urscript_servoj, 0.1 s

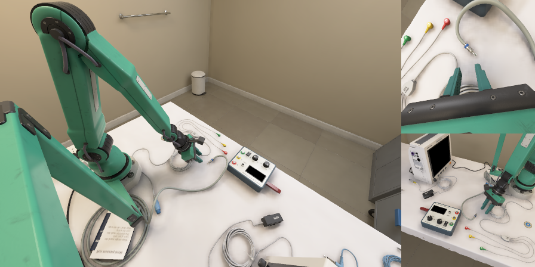R joints 33 15 146 -10 -172, 304 -200 40, 42 -27 -87, -64 -76 -7, 30. Camera 38 -464 588, 50 48 -72, 69 -72 0
servoj([0.5811, 0.2539, 2.5471, -0.1814, -3.0023])
rq_move(186)

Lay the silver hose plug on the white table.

servoj([0.5358, 0.0605, 2.5465, 0.0654, -2.9988])
